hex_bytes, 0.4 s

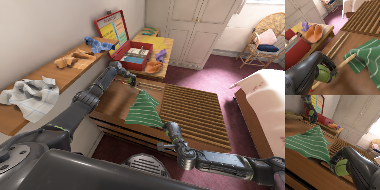R 137 591 219, -21 91 34, 18 -31 93, 0, tips 15 45 122, 21 56 125, 4 56 124, -13 52 122, -28 54 109. L -83 557 565, 4 98 -20, -69 -11 -72, 6, tips 16 -36 124, 21 -57 125, 4 -56 125, -12 -54 121, -28 -53 109. Base. Head 12 50. Camera 1316, 0 77 64, 100 0 0

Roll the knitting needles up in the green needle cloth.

800800800800800800FFF8008008008008008008008008008008008008008008006FA7688058F17897EEFFF800800800800800800800800800800800800800800800800800800800800
